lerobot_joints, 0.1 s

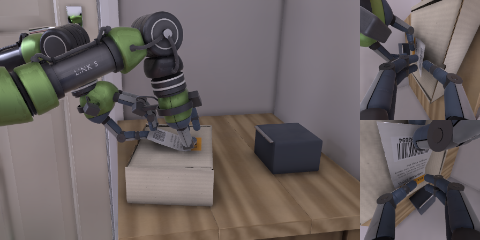R joints -18 12 96 -9 -97 -53, 598 -20 98, 41 53 -74, 12 77 62, 15, tips 0 -15 145, 12 17 146, -12 17 147. L joints -31 -8 114 -5 -87 13, 512 5 108, 83 -26 -49, -47 15 -87, 8, tips 0 14 144, 12 -12 146, -12 -12 146. Torso joints 593. Base. Camera 404 -716 377, 22 92 -33, 97 -24 0
{"right_j1.pos": -17.5, "right_j2.pos": 12.5, "right_j3.pos": 95.8, "right_j4.pos": -9.0, "right_j5.pos": -96.6, "right_j6.pos": -53.4, "right_grip.pos": 12, "right_thumb_x.pos": 0.0, "right_thumb_y.pos": -15.2, "right_thumb_z.pos": 144.8, "right_index_x.pos": 11.5, "right_index_y.pos": 16.8, "right_index_z.pos": 146.4, "right_middle_x.pos": -11.5, "right_middle_y.pos": 16.6, "right_middle_z.pos": 146.6, "left_j1.pos": -31.1, "left_j2.pos": -7.8, "left_j3.pos": 114.4, "left_j4.pos": -4.6, "left_j5.pos": -86.6, "left_j6.pos": 13.2, "left_grip.pos": 6, "left_thumb_x.pos": 0.0, "left_thumb_y.pos": 13.6, "left_thumb_z.pos": 144.4, "left_index_x.pos": 11.5, "left_index_y.pos": -11.5, "left_index_z.pos": 146.0, "left_middle_x.pos": -11.5, "left_middle_y.pos": -11.5, "left_middle_z.pos": 145.8, "t1.pos": 592.7, "forward.pos": 0.0, "left.pos": 0.0, "turn_left.pos": 0.0}

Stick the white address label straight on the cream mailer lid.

{"right_j1.pos": -17.6, "right_j2.pos": 12.5, "right_j3.pos": 94.8, "right_j4.pos": -9.0, "right_j5.pos": -95.8, "right_j6.pos": -53.2, "right_grip.pos": 30, "right_thumb_x.pos": 0.0, "right_thumb_y.pos": -37.9, "right_thumb_z.pos": 149.7, "right_index_x.pos": 11.5, "right_index_y.pos": 17.1, "right_index_z.pos": 146.4, "right_middle_x.pos": -11.5, "right_middle_y.pos": 16.6, "right_middle_z.pos": 146.8, "left_j1.pos": -31.3, "left_j2.pos": -8.4, "left_j3.pos": 115.4, "left_j4.pos": -4.7, "left_j5.pos": -87.2, "left_j6.pos": 13.4, "left_grip.pos": 4, "left_thumb_x.pos": 0.0, "left_thumb_y.pos": 9.9, "left_thumb_z.pos": 142.5, "left_index_x.pos": 11.5, "left_index_y.pos": -11.6, "left_index_z.pos": 145.9, "left_middle_x.pos": -11.5, "left_middle_y.pos": -11.6, "left_middle_z.pos": 145.8, "t1.pos": 592.2, "forward.pos": 0.0, "left.pos": 0.0, "turn_left.pos": 0.0}
